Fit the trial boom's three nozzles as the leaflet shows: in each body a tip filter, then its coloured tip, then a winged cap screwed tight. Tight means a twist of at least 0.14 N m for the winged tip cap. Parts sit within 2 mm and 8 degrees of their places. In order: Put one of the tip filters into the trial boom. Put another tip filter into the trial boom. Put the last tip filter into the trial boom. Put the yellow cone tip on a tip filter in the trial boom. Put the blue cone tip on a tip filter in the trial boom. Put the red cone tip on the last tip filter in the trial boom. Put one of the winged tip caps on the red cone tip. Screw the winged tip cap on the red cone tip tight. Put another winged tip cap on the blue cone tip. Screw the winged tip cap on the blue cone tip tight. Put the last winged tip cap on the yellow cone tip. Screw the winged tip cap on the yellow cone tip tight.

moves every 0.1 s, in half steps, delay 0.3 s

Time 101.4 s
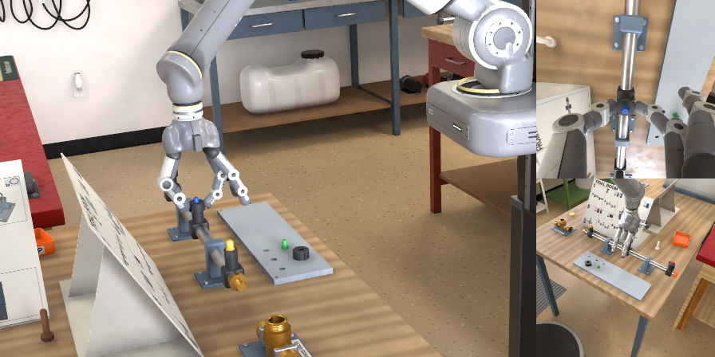C518 R454654681499600500593500536028t500473675i530595676m500525677r470595677e522517658

R500500500500416500500t500491500i500515492m500509500r500515491
R500500500500402500500t500493500i500517491r500517491
R500500500500398500500i500517490r500517490
R500500500500398500500i500515489r500515489
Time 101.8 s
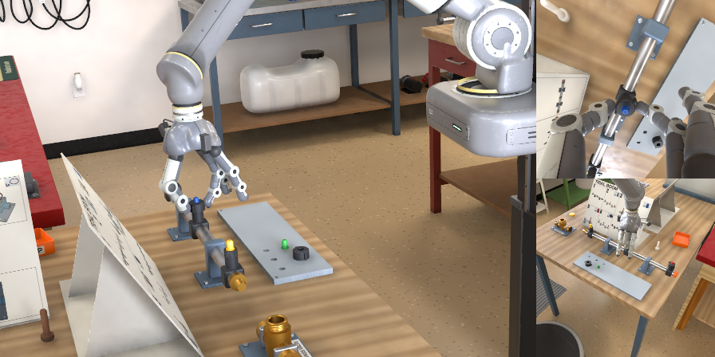C518 R454654681500600500569500573036t500469676i530596676m500528677r470596676e523516664

R500500500500398500500i500513490r500512491
R500500500500398498500i500510492r500510492e502502546
R500500500500398498500r500506495
R500502500498398500500
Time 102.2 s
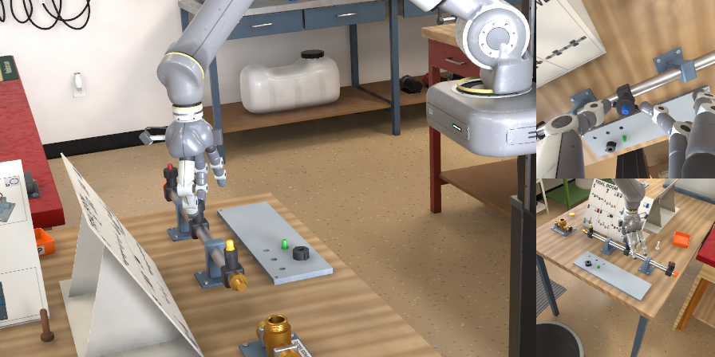C518 R454654681499600500496500600048t500463676i530616663m500535677r470616664e524515672

R500502500498400500500i500501499
R500500500500400500500i500501499r500501499
R500500500500398500500
R502500500500398500500
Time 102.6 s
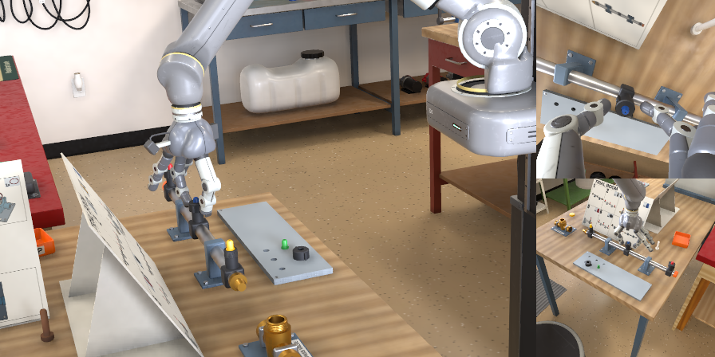C518 R454655681500600500426500567049t500463676i530624658m500535677r470624658e524516682

R500500502500398500500
R500500500500398500500e505512540
R500502500500398500500
R500500502500398500500
